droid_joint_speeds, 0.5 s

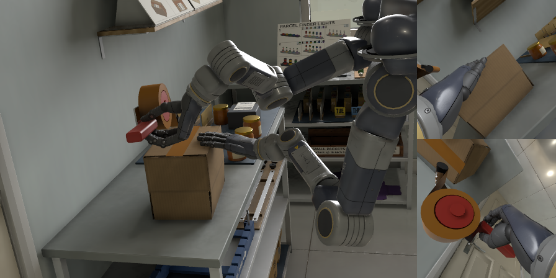R joints -24 77 -55 64 14 -96 -124, 590 157 341, 99 10 -10, -9 -11 -99, 16, tips 18 34 124, 24 66 126, 6 63 125, -13 59 121, -28 58 109. L joints -6 20 -57 89 -47 -50 64, 497 -137 123, 61 -21 -77, -72 28 -64, 29, tips 55 -104 75, 26 -144 97, 4 -153 102, -18 -145 97, -40 -122 86. Torso joints 565. Base. Camera 168 1149 668, 26 -91 -33, -96 -24 -11

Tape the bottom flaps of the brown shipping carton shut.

[0.10, 0.14, 0.20, 0.11, 0.16, -0.08, -0.09, 0.99, 0.000, 0.000, 0.000, -0.001, -0.002, -0.002, 0.000, 0.000, 0.000, 0.000, 0.000, 0.000, 0.000, 0.000, 0.000, 0.00, 0.00, 0.00, 0.00, 0.00, 0.00, 0.00, 0.70, 0.000, 0.000, 0.000, 0.000, 0.000, -0.003, 0.000, 0.000, 0.000, 0.000, 0.000, 0.000, 0.000, -0.006, -0.006, 0.000, 0.000, 0.000, 0.000]
